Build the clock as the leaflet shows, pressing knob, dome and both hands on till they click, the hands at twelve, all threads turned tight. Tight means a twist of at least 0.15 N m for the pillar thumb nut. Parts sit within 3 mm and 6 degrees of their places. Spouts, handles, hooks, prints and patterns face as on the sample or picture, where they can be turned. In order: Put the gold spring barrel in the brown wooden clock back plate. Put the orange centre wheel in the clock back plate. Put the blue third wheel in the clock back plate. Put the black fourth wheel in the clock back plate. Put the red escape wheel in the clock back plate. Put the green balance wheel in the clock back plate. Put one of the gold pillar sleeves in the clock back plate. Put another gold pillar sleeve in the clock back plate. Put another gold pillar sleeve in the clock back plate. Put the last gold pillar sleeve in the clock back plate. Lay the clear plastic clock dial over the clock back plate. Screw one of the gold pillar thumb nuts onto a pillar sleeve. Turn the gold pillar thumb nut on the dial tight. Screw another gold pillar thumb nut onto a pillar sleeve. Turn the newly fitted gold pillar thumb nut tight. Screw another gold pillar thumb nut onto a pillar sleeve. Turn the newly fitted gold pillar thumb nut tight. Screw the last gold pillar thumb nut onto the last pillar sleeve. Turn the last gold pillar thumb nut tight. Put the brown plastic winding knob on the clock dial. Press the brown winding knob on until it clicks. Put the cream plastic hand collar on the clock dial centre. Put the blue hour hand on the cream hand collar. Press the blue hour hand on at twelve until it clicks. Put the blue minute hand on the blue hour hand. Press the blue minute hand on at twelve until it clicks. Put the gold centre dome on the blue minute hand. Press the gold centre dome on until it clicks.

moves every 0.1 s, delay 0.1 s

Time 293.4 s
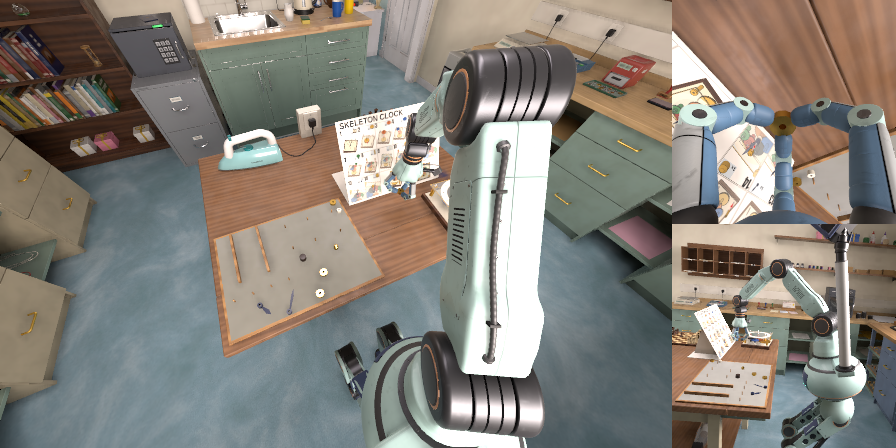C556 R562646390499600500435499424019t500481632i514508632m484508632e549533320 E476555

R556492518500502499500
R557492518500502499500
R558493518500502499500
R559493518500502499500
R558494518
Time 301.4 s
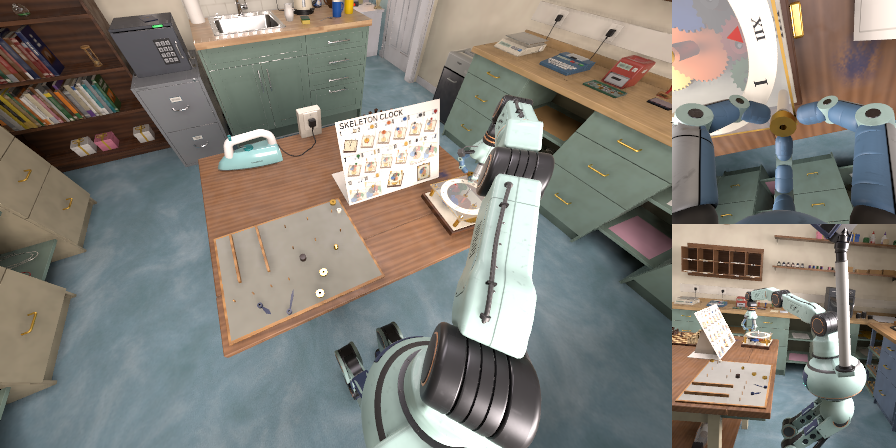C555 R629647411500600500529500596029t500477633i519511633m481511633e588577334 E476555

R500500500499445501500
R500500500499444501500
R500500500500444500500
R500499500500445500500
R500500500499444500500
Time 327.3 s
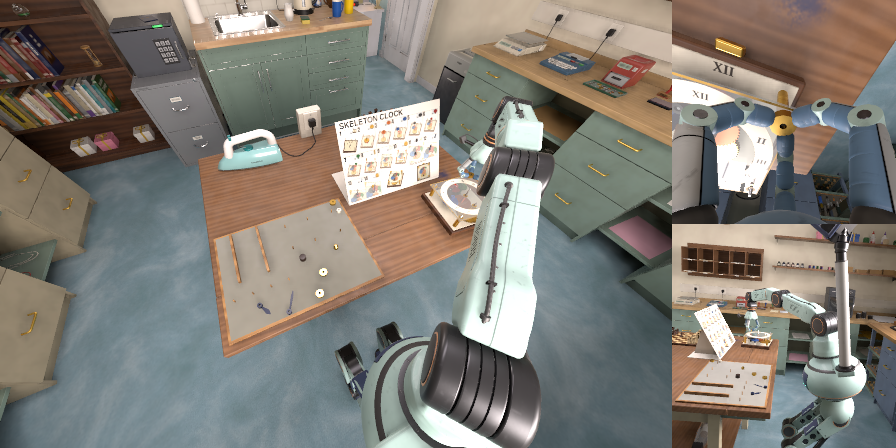C556 R629648411500600500599500515018t500482632i514508632m486510632e588577334 E476555

R498499500500527500500
R498499500500533500500
R498499500500535499500m512486488
R498499501500532499500
R498499501500527500500
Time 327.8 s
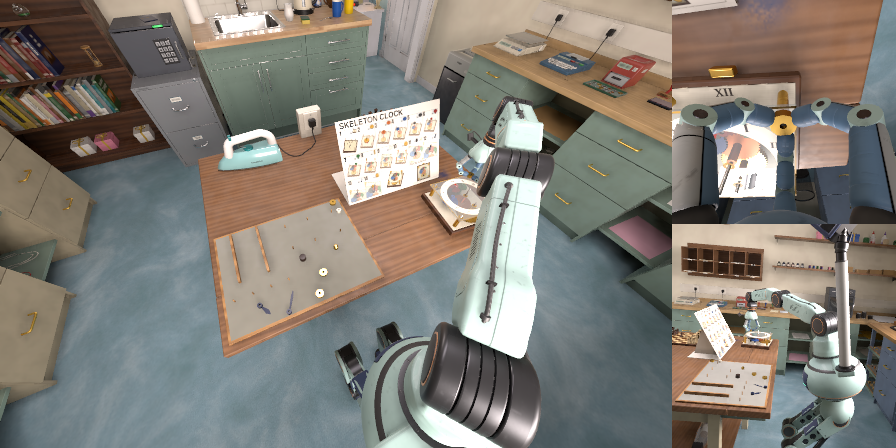C556 R629648410500600500595500469018t500482632i515508632m487510632e588577334 E476555

R499499501500517500500
hold
hold
R498499501501514499500t500511494i486494491m510485488
R498499501501529499500
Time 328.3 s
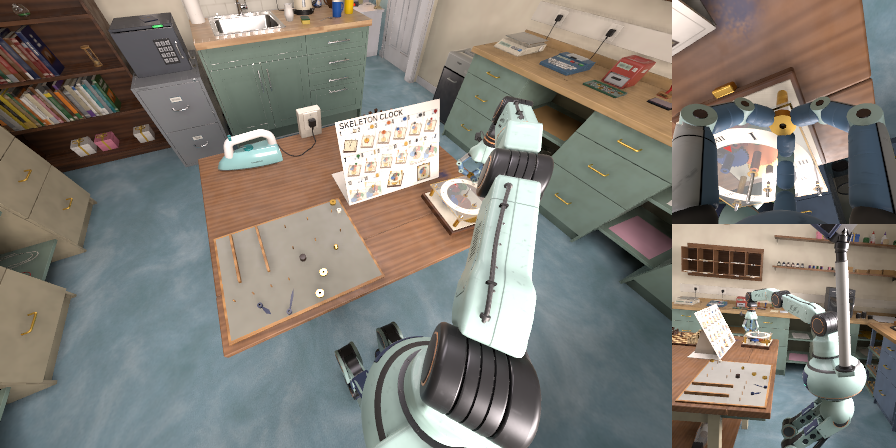C555 R629648410500600500584500446017t500482632i515507632m487510632e589578334 E476555

R498499502500535500500
R499499502500534500500
R500499501500532500500i483496490
R499499500500528500500
R499499501500517500500
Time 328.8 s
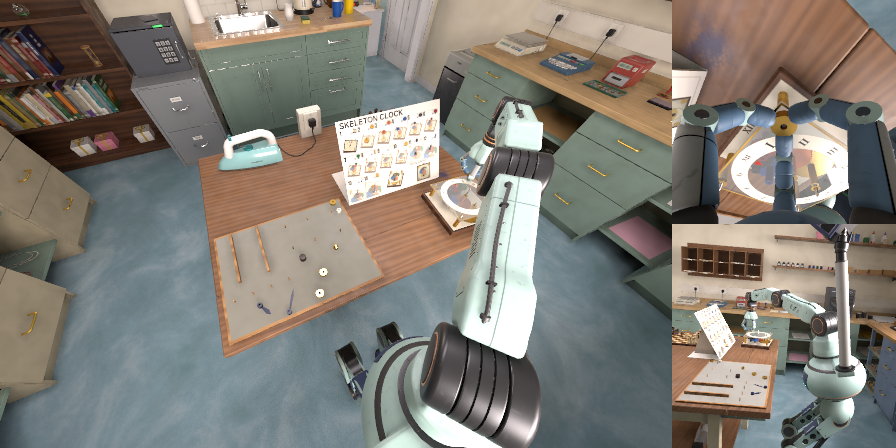C556 R629648410500600500540500409017t500483631i516503632m486509632e588577334 E476555

Ri483501491m510484487
Ri482502491m510483487
hold
R499498500500503499500i482503492m510482487
R499498500500512499500
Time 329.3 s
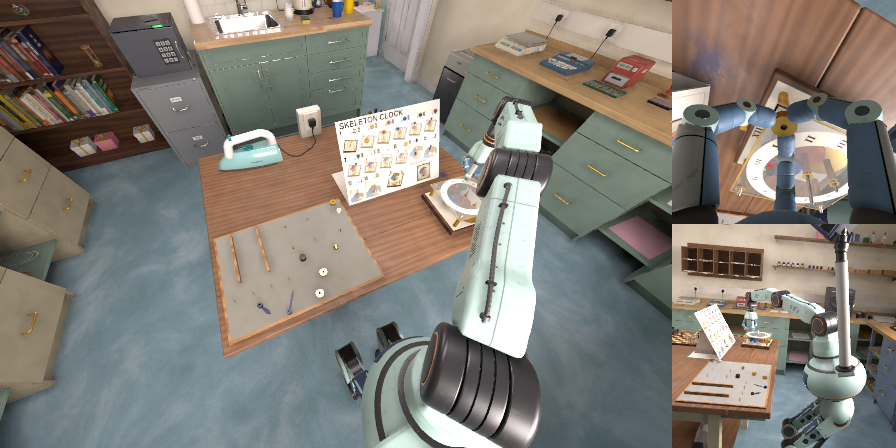C556 R629648411500600500527500404017t500483631i517502631m487510631e588578334 E476555

R499499500500522500500i481504492
R499499500500524500500
R499499500500520500500i481505491m509481487
R499499500500512500500
Ri480507491
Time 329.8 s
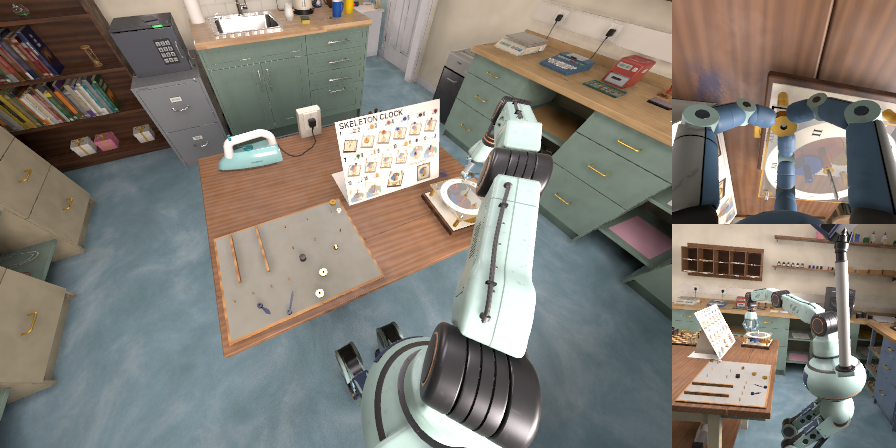C556 R629648410500600500495500400017t500483632i517502632m487510632e588578334 E476555

hold
hold
R499499500500498500500t500505497i491500496m507491494
R499499500500493500500t500499500i500499500m501500500
R499499500500479500500t500498500i502501500m499501500
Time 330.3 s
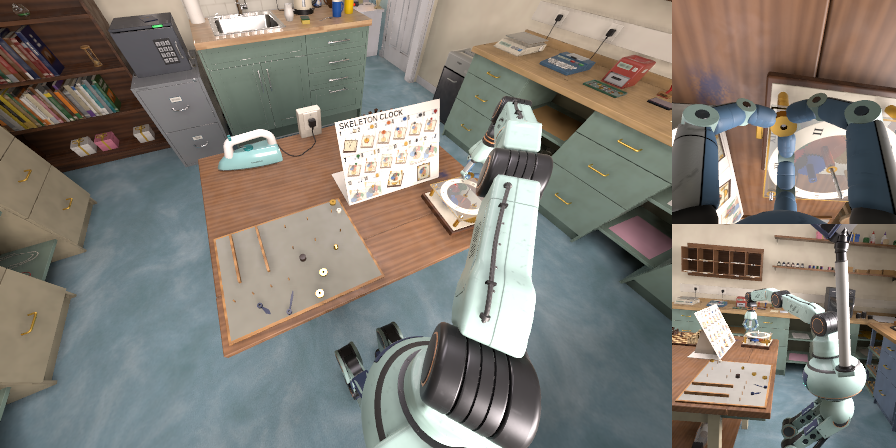C556 R629648410500600500495500400018t500483632i517502632m487511632e588578334 E476555

R499499500500466500500t500496500i503503500m496501500
R499500500500458500500
R500500500500456500500t500497500m497501500
R500500500499455500500t500499500
R500500500499454500500i501500500
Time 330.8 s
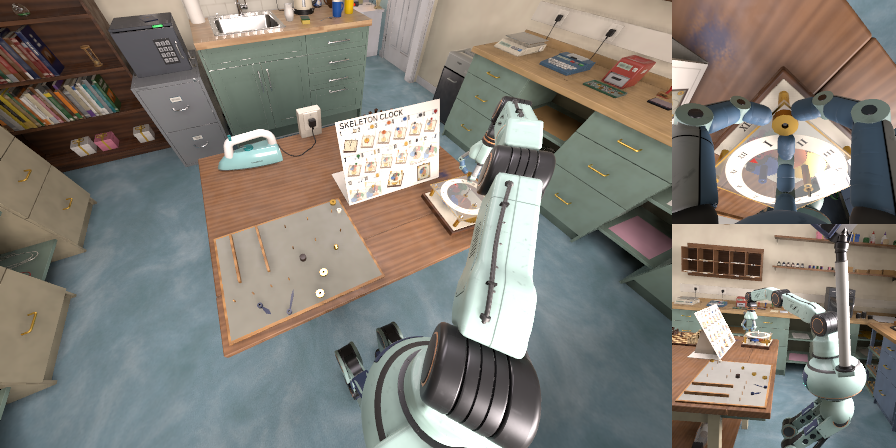C556 R629647411501600500560500420026t500478632i521505632m483512632e588576334 E476555

R500500500499455501500
R500500500500454501500i500503500
R501500500500455500500i499505500m499499500
R500500500500457500500i499505500m498499500
R500500500500473500500i499504500
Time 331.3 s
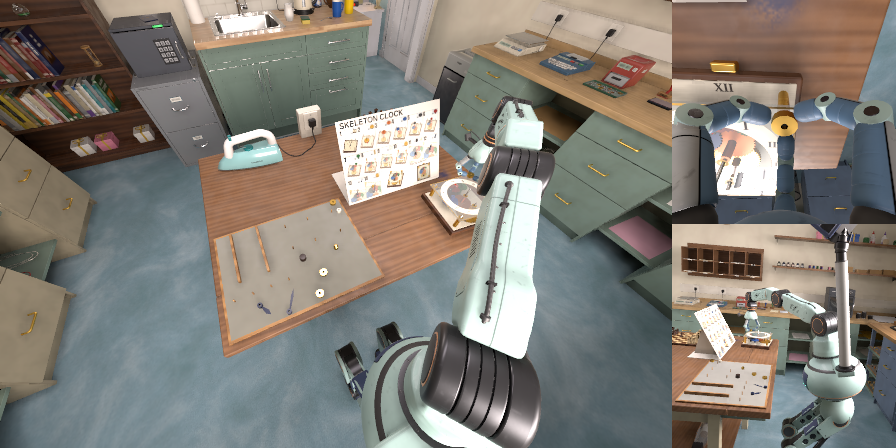C556 R629647411500600500600500493027t500478632i520508632m482512632e588576334 E476555

hold
hold
hold
Rt500505500i496498500m504497500
hold
Ri496498500
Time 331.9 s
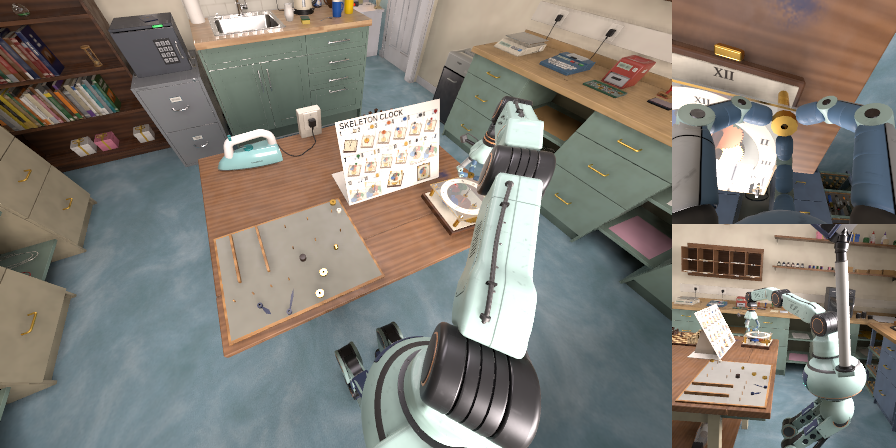C556 R629647411500600501600500509024t500481632i518510632m482511632e588576334 E476555

Rt500498501i499500500m500499500
Rt500502498i494497496m506497496
Rt500507495i488493492m511493492
Rt500511493i484491488m515491488
Rm514492490
R499499500500501500500i486492490
R499499500500503500500
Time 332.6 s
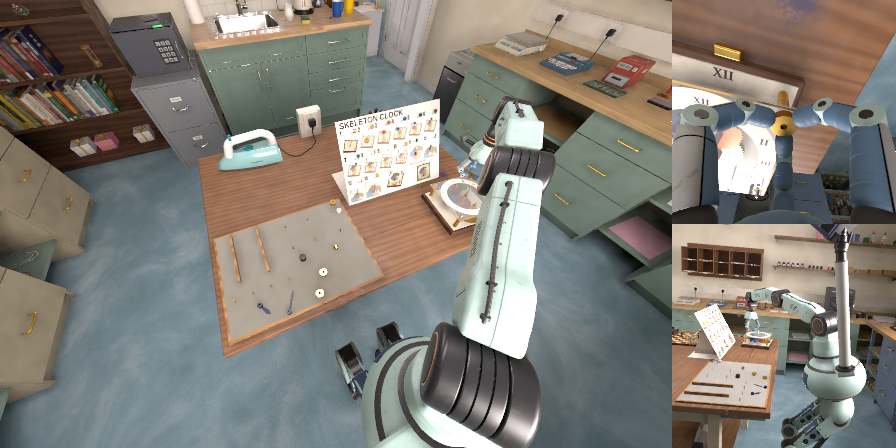C556 R629648411500600501600500509019t500483631i515509632m485509631e588576334 E476555

R499499500500510500500
R499499500500520500500
R499499500500521500500
hold
R500499501500503500500i483495489m511488490
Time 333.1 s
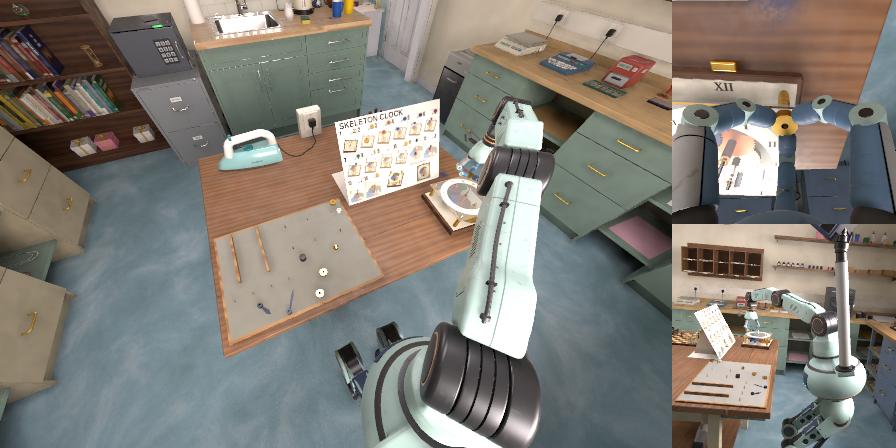C556 R629648410500600500599500484019t500483631i517507632m487512631e588576334 E476555

hold
hold
Rt500509494m511486490
R500499501500507500500
R500499501500518500500
R500500501501524499500i483497489m510486489
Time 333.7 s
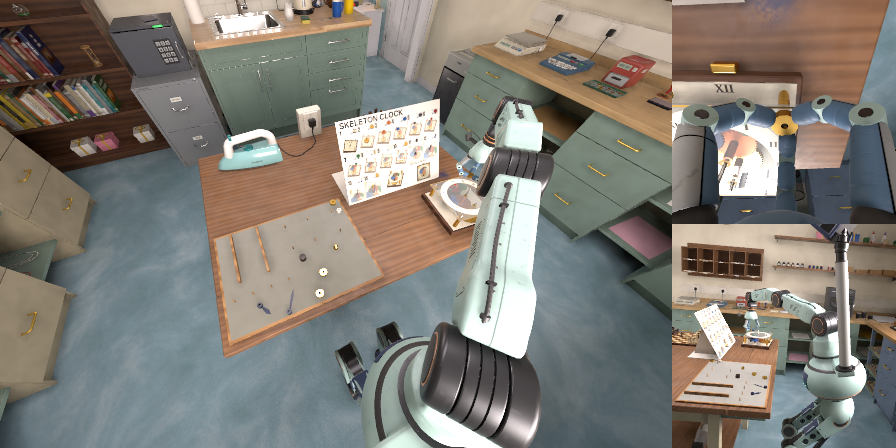C556 R629647410500600500598500480019t500483631i517507632m487512632e588578334 E476555

R500500501501522499500
R500499500500517500500
Ri482500489m510485489
hold
Ri481501489m509484489
